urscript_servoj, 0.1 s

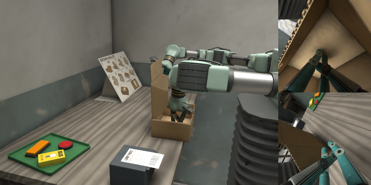R joints 86 53 -79 79 -74 73 -87, 607 -220 980, 24 75 -61, 1 -64 -77, 29, tips 0 34 130, 13 12 155, -14 7 156. L joints 96 15 -103 98 -111 85 128, 474 -9 845, 2 -10 -99, 35 93 -9, 28, tips 0 -34 129, 11 -11 155, -15 -8 156. Torso joints 285. Base. Camera 380 945 1286, 26 -92 -29, -96 -27 0
servoj([1.4942, 0.9201, -1.3786, 1.3764, -1.2948, 1.2776, -1.5174]) # right
rq_move(203) # right
set_thumb([0.000, 0.034, 0.130]) # right
set_index([0.013, 0.012, 0.155]) # right
set_middle([-0.014, 0.007, 0.156]) # right
servoj([1.6750, 0.2585, -1.8047, 1.7189, -1.9437, 1.4801, 2.2323]) # left
rq_move(204) # left
set_thumb([0.000, -0.034, 0.129]) # left
set_index([0.011, -0.011, 0.155]) # left
set_middle([-0.015, -0.008, 0.156]) # left
set_torso([0.285])
set_base([0.000, 0.000, 0.0000])

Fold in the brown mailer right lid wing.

servoj([1.4735, 1.0232, -1.3636, 1.5593, -1.2914, 1.2312, -1.4306]) # right
set_thumb([0.000, 0.033, 0.130]) # right
set_middle([-0.016, 0.008, 0.156]) # right
servoj([1.6649, 0.2559, -1.8148, 1.7206, -1.9616, 1.4698, 2.2430]) # left
rq_move(203) # left
set_index([0.016, -0.015, 0.155]) # left
set_middle([-0.016, -0.008, 0.156]) # left
